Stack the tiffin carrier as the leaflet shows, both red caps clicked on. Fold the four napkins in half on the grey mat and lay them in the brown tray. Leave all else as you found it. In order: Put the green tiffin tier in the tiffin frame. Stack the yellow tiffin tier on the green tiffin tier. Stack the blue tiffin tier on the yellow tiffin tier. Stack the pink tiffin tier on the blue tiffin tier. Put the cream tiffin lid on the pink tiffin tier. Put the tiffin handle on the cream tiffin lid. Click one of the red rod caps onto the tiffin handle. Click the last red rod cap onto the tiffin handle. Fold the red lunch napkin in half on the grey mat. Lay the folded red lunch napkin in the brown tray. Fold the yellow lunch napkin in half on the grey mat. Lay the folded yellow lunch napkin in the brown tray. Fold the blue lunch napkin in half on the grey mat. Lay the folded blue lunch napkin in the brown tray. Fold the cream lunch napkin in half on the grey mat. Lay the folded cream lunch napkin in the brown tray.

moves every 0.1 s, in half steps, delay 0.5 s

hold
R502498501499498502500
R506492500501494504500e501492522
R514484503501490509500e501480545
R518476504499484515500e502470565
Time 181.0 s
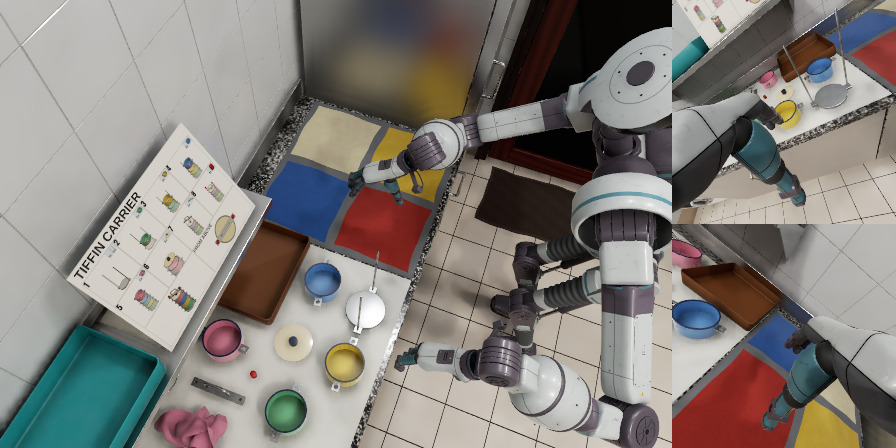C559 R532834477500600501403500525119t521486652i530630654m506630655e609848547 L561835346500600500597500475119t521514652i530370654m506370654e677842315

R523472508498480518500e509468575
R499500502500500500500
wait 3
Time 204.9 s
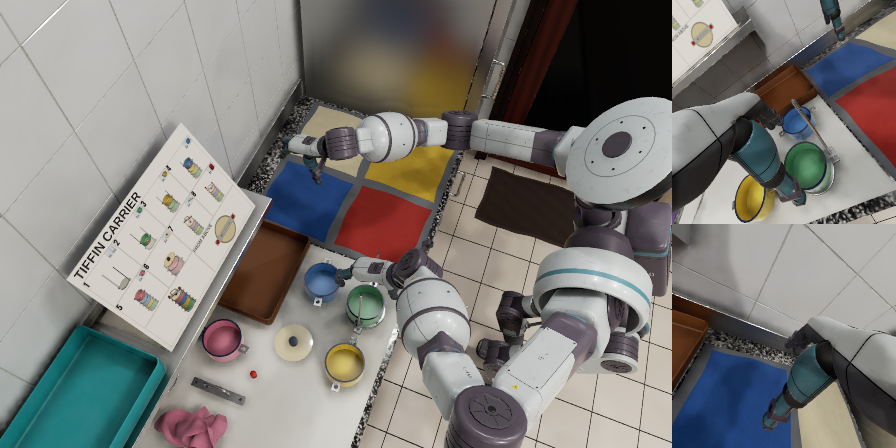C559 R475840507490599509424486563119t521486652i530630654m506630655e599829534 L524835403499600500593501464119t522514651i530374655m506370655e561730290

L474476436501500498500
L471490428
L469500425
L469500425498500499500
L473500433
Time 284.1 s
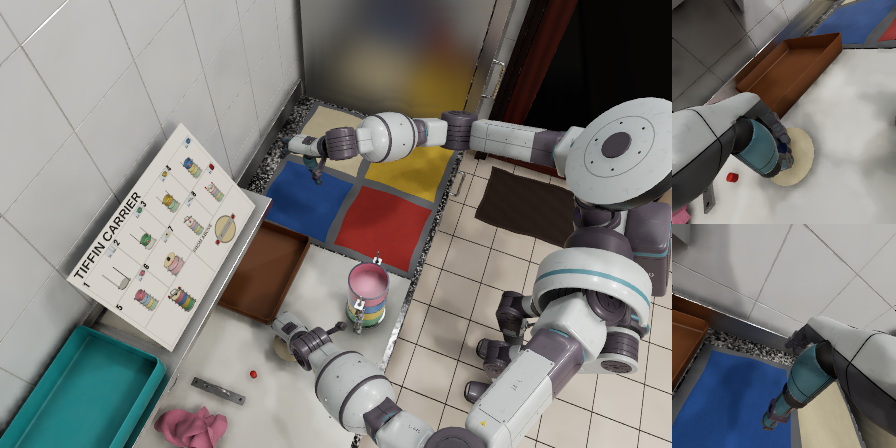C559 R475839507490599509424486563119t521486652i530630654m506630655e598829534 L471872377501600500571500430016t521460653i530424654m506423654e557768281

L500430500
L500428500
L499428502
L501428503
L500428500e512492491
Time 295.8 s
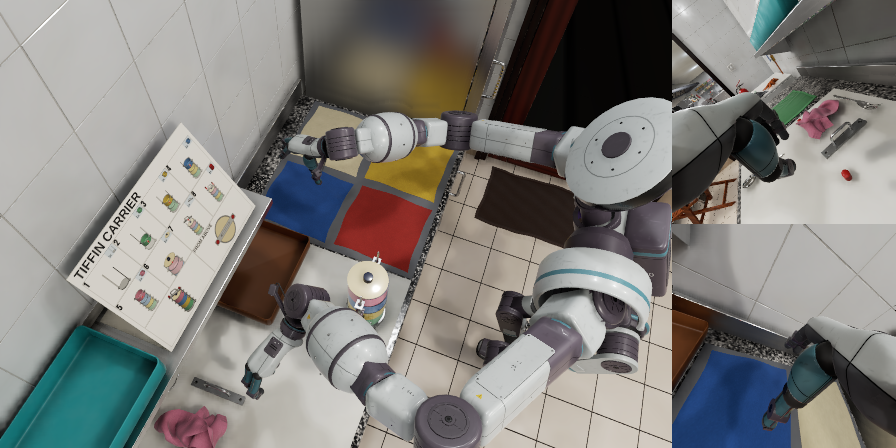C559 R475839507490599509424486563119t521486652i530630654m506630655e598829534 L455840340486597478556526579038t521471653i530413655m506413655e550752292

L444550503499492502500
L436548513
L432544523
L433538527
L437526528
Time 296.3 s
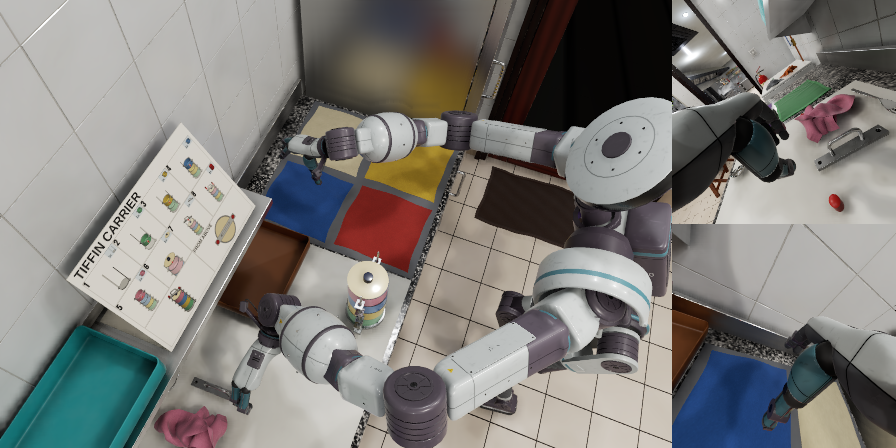C559 R475839507490599509424486563119t521486652i530630654m506630655e598829534 L444856335489595472535530588038t521471653i530413655m506413655e539759307

L444516527
L457506521
L470502513
L485500505
hold
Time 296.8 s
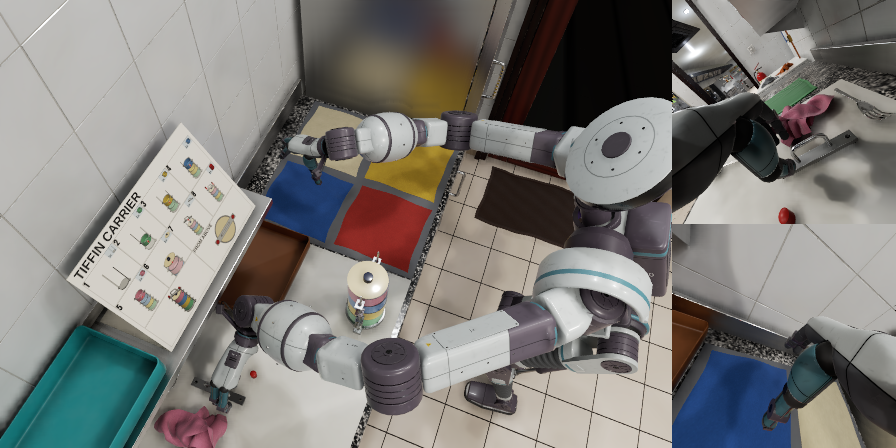C559 R474840507490599509424486563119t521486652i530630654m506630655e598829534 L428867339490595471533530589038t521471653i530413655m506413655e529767324

hold
L502494501t500499500m500501500
L502490501t500496500i500504500m500505500
L500492500t500495500i500505500m500506500
Lt500495500i500505500m500506500
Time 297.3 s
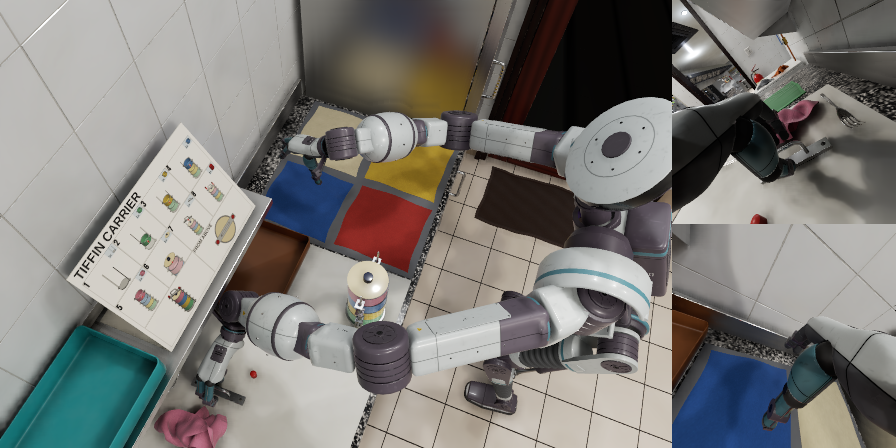C559 R475840507490599509424486563119t521486652i530630654m506630655e598829534 L420869343489595471533531589038t521471653i530413655m506413655e526772334

Lt500496500i500505500m500506500
Lt500496500i500505500m500506500
Lt500496500i500505500m500506500
Lt500496500i500505500m500506500
Lt500496500i500505500m500506500
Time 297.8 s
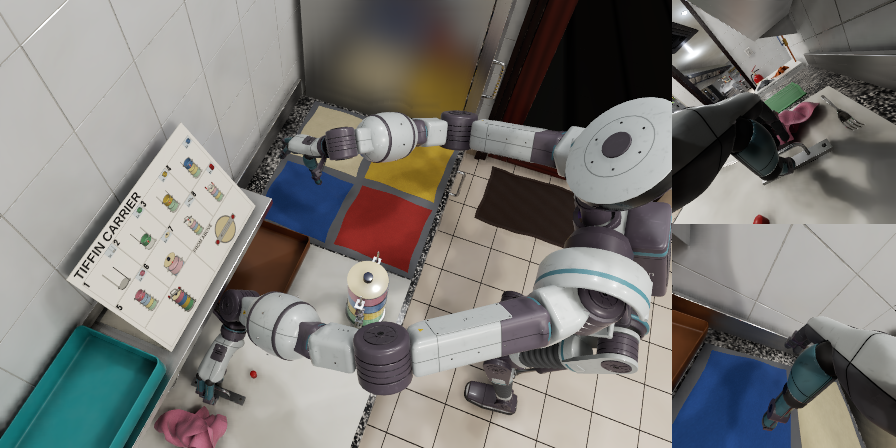C559 R475839507490599509424486563119t521486652i530630654m506630655e598829534 L420867343489595471534531589030t521467653i530417655m506418655e526771334

Lt500496500i500505500m500506500
Lt500495500i500505500m500506499
Lt500495500i500506500m500506499
Lt499495500i500506500
Lt499500500i500506500m500501500
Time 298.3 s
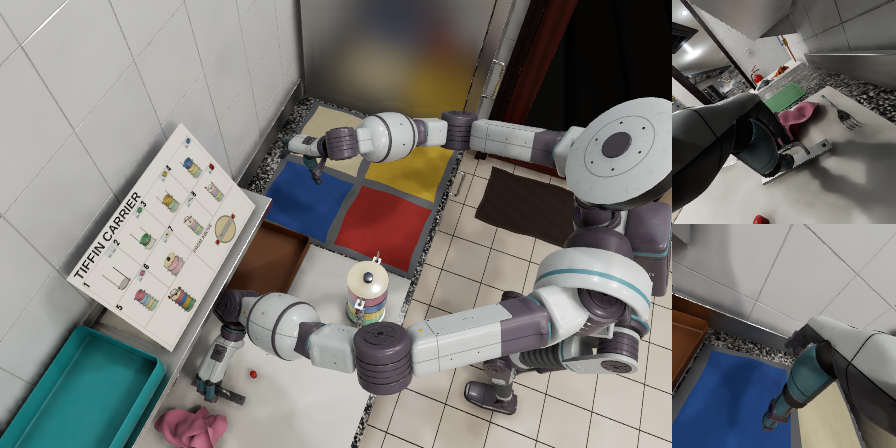C559 R475839507490599509424486563119t521486652i530630654m506630655e598829534 L420867343489595471534531589016t522462653i530424655m506427655e526771334

Lt500496499i500502499m501502499
Lt501486495i500507496m501505497
Lt502477492i500511494m501508496
Lt503476491i499513494m500509496
hold
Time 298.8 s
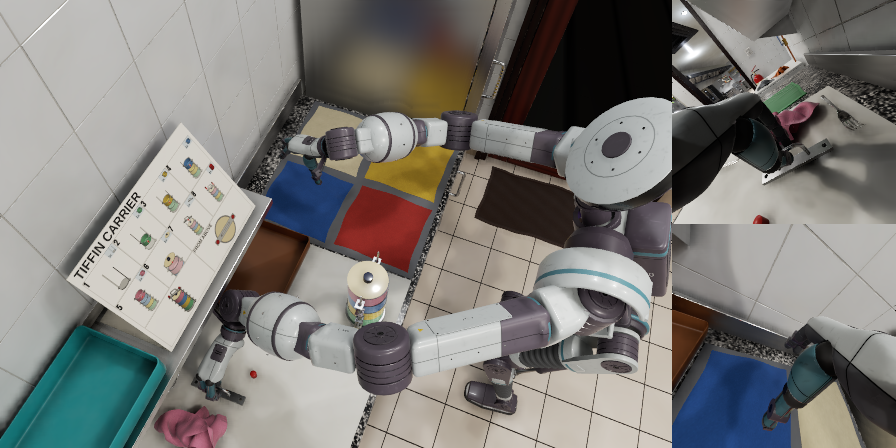C559 R475839507490599509424486563119t521486652i530630654m506630655e598829534 L420867343489595471534531589005t521457654i530432655m505432655e526771334

L502494501i499513495
L504486499
L512478496
L525474490
L538472484
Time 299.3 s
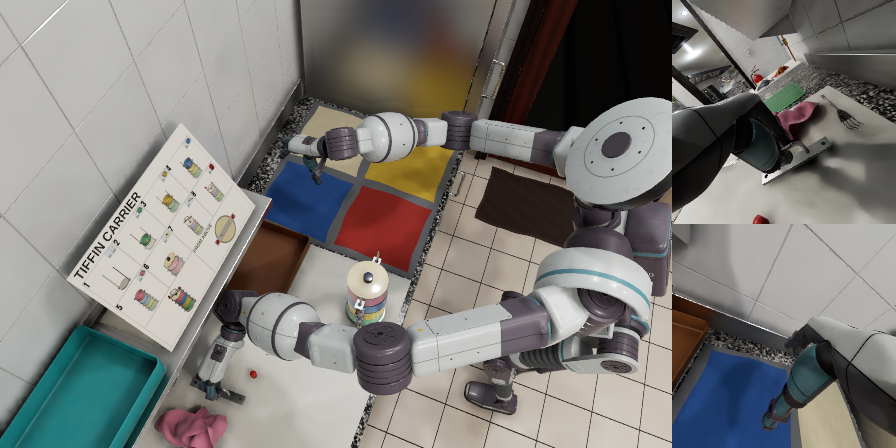C559 R475840507490599509424486563119t521486652i530630654m506630655e598829534 L420867343489595471534531589001t522455653i530433654m506433654e526771334

L550472480
L557474476
L558474474e530476434
L558474474e529482438
L559474478e530482439
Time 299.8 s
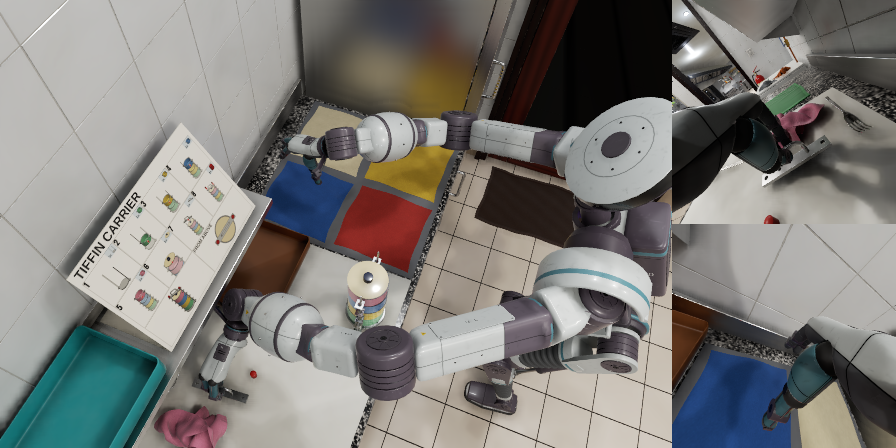C559 R474840507490599509424486563119t521486652i530630654m506630655e598829534 L423863342489595471534531589001t522454653i530432654m505434654e527768330

L559468485
L558462493500504500500
L554458502498510499500
L548454513499518497500
L541452523501522498500
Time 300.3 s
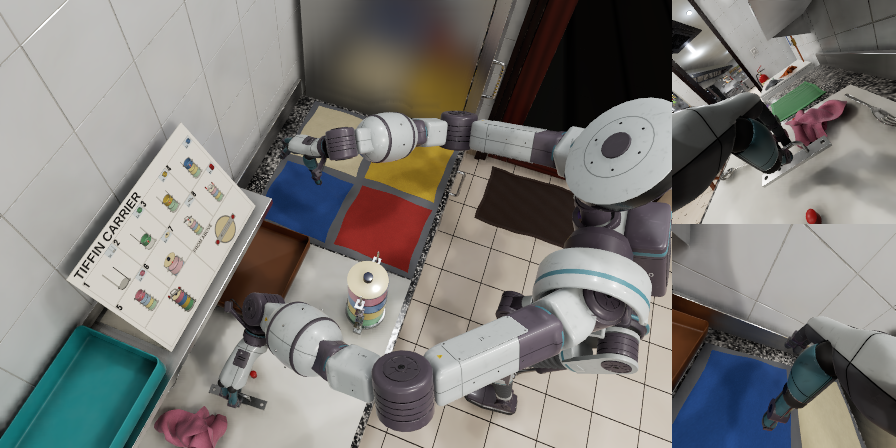C559 R475840507490599509424486563119t521486652i530630654m506630655e598829534 L438857336488595471534531589001t522454653i530432654m505434654e534761315

L537450528501524498500
L533450531500524500500
L532450535500524500500
L530454534500522500500t501479492m501508496
L527458531499520497500
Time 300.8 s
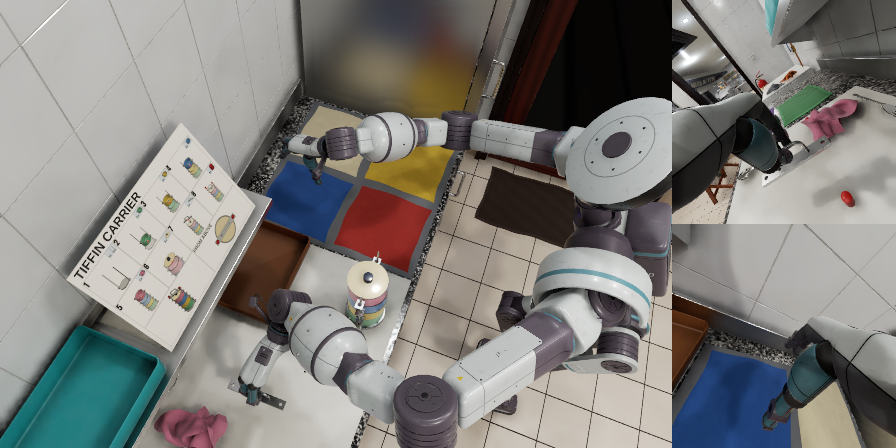C559 R475839507490599509424486563119t521486652i530630654m506630655e598829534 L451846336486595472542531585001t522454653i530432654m505434654e542755302

L521464524501518498500
L515472518500514500500
L511484510500508500500
hold
hold
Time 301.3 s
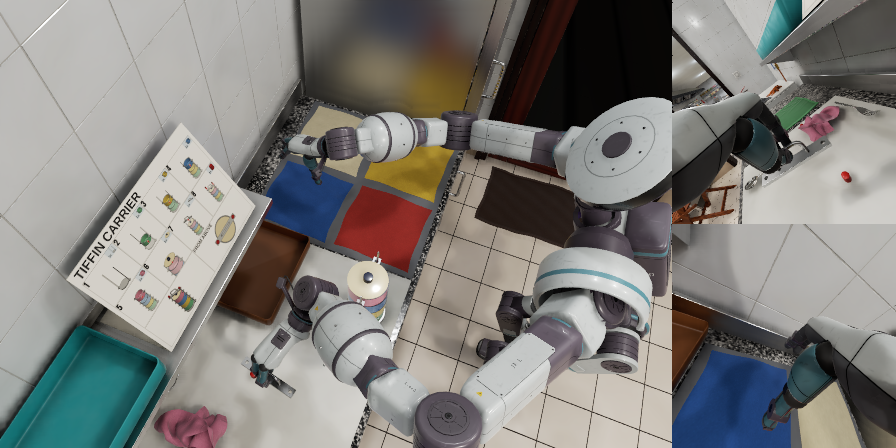C559 R475839507490599509424486563119t521486652i530630654m506630655e598829534 L459834344480595475558532575001t522454653i530432654m505434654e550751293

hold
hold
hold
B496504500
B489511500
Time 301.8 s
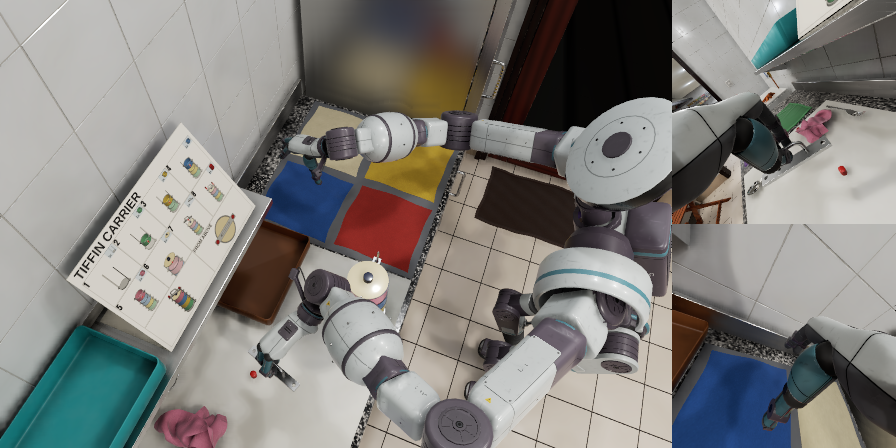C559 R475839507490599509424486563119t521486652i530630654m506630655e598829534 L462829348479595477564532570001t522454653i530432654m505434654e553749290

B480520499
B473527499
B468532499
B466533499
B468531499
B473527499
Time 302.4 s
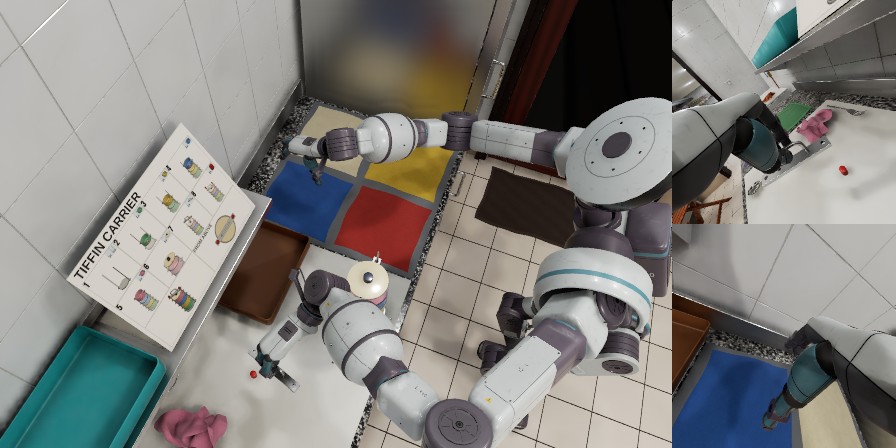C559 R475840506490599508424487563119t521486652i530630654m506630655e599829532 L462829347479595476564532570001t522454653i530432654m505434654e554749287

B480520499
B489511499
hold
hold
hold
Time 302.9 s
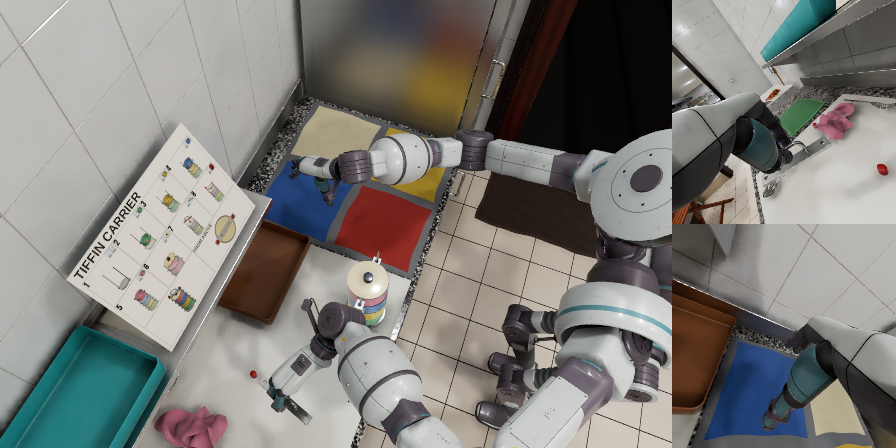C559 R484839485490599509424486563119t521486652i530630654m506630655e608829512 L471829326479595477565531570001t522454653i530432654m505434654e562749268

hold
hold
hold
hold
hold
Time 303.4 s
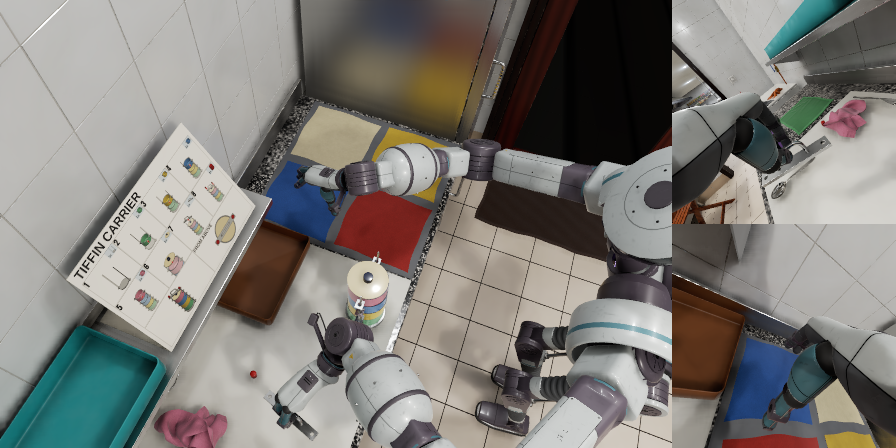C559 R487839479490599509424486563119t521486652i530630654m506630655e611829505 L474829320479595477565531569001t522454653i530432654m505434654e565749261

hold
hold
L504492506500502500500
L510486514500506500500
L515476524500512500500
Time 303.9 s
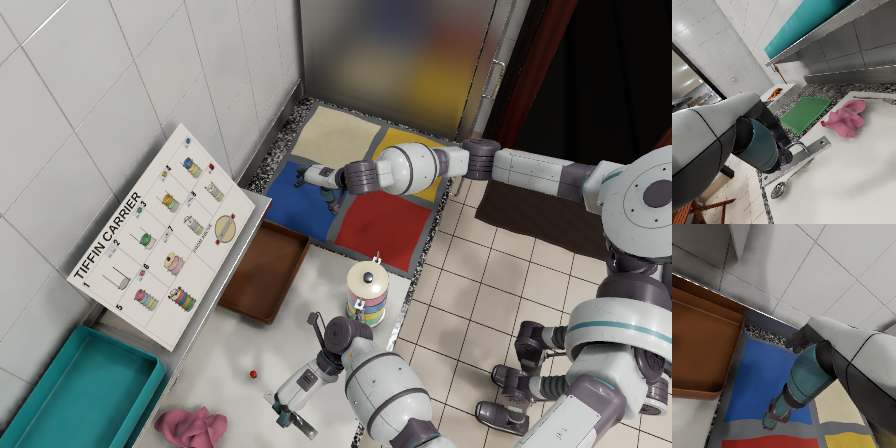C559 R487839479490599509424486563119t521486652i530630654m506630655e611829505 L474829320479595477565531570001t522454653i530432654m505434654e565749261

L520468533500516500500
L523460542500518500500
L526456545500520500500
L527454548500522500500
L529454549501522498500
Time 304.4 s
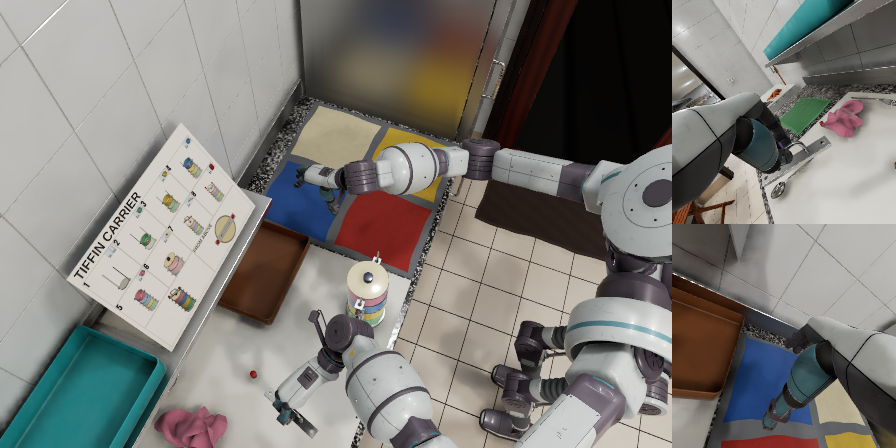C559 R487839479490599509424486563119t521486652i530630654m506630655e611829505 L474828321478595477566531568001t522454653i530432654m505434654e565749261

L527454548501522498500
L527454548500522500500
L527454548500522500500
L527454548501522498500
L529456551503522499500
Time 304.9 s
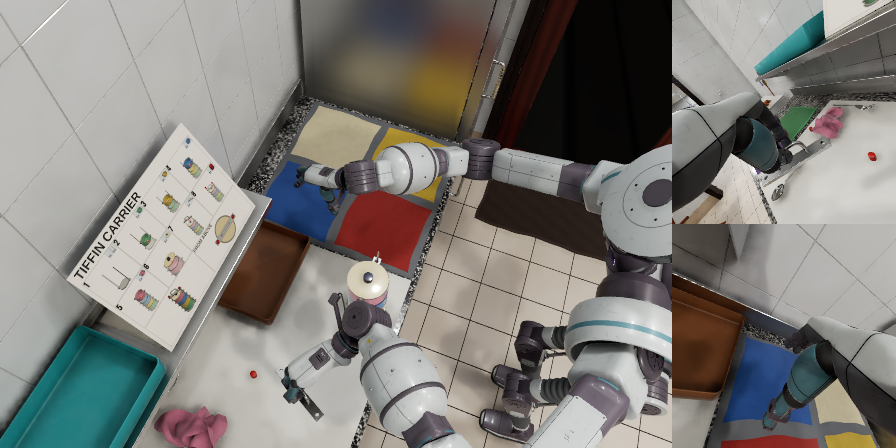C559 R487840479490599509424486564119t521486652i530630654m506630655e611829505 L480819332475595481576532557001t522454653i530432654m505434654e568745259

L531462551502522501500e505494498
L532466552500522500500
L534472554501524498500
L535474557501524498500
L537480558500524500500m501509495
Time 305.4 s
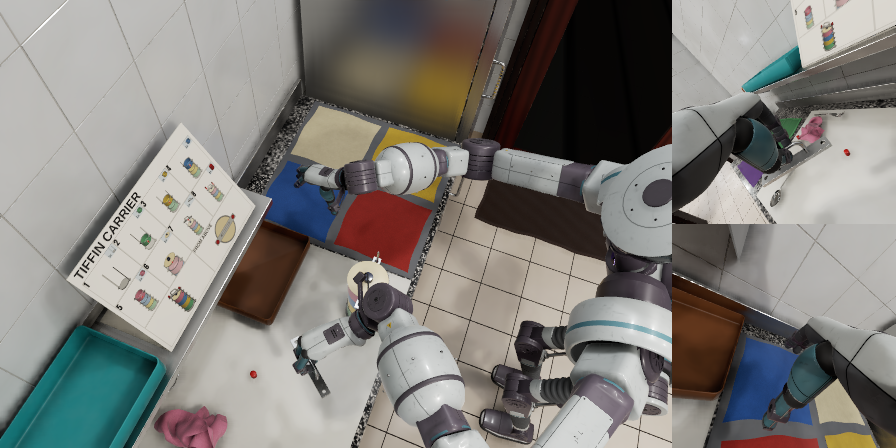C559 R487840479490599509424486564119t521486652i530630654m506630655e611829505 L486807344472595486586531541001t522454653i530432654m505434654e570741259

L539486558500526500500
L539492558502526501500
L539496558503524499500
L539498558501524498500
L540500559501524498500e491494514
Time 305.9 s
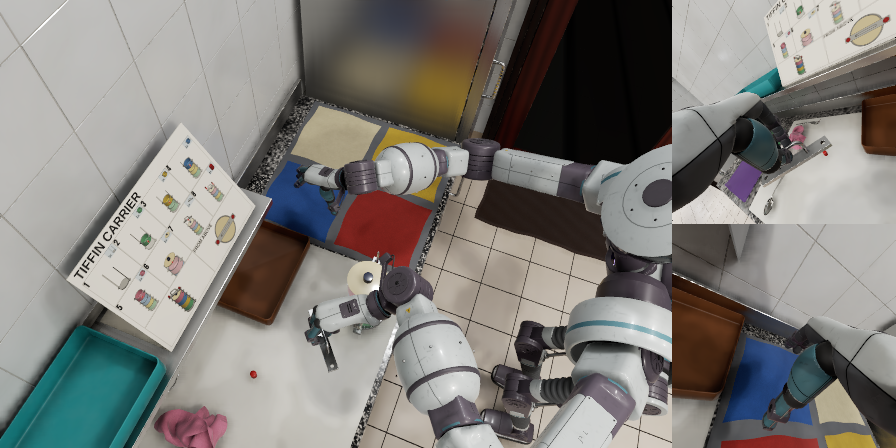C559 R487840479490599509424486564119t521486652i530630654m506630655e611829505 L494799359470595492592531523001t522454653i530432654m505434654e571738260

L540500559500524500500
L541502557500524500500
L539498557502524501500
L539500558503524499500
L539500558501524498500
